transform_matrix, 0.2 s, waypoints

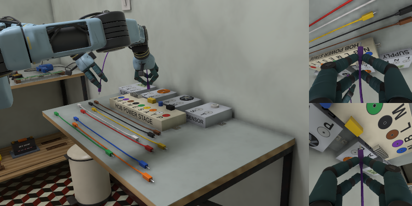R 649 40 926, 40 38 -84, -73 68 -4, 4, tips 19 -9 129, 19 12 130, -19 5 128, -19 -5 128. L 496 157 926, 49 -21 -85, 40 91 1, 4, tips 19 10 129, 19 -11 130, -19 -5 127, -19 5 127. Base. Camera -4 -941 1199, 54 78 -30, 81 -58 -7
right matrix: -0.557 -0.729 0.397 0.649 -0.625 0.683 0.378 0.040 -0.547 -0.037 -0.837 0.926; gripper: 0.004; thumb: 0.019 -0.009 0.129; index: 0.019 0.012 0.130; middle: -0.019 0.005 0.128; ring: -0.019 -0.005 0.128
left matrix: -0.772 0.404 0.491 0.496 0.344 0.915 -0.211 0.157 -0.535 0.006 -0.845 0.926; gripper: 0.004; thumb: 0.019 0.010 0.129; index: 0.019 -0.011 0.130; middle: -0.019 -0.005 0.127; ring: -0.019 0.005 0.127
base: 0.000 0.000 0.000

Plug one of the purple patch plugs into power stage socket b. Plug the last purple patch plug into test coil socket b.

right matrix: -0.623 -0.598 0.503 0.667 -0.472 0.801 0.367 0.049 -0.623 -0.009 -0.782 0.919; gripper: 0.000; thumb: 0.019 0.020 0.110; index: 0.019 -0.032 0.093; middle: -0.019 -0.030 0.096; ring: -0.019 0.030 0.096
left matrix: -0.731 0.371 0.573 0.536 0.298 0.929 -0.221 0.139 -0.614 0.009 -0.789 0.919; gripper: 0.000; thumb: 0.019 -0.019 0.111; index: 0.019 0.032 0.093; middle: -0.019 0.030 0.097; ring: -0.019 -0.030 0.097
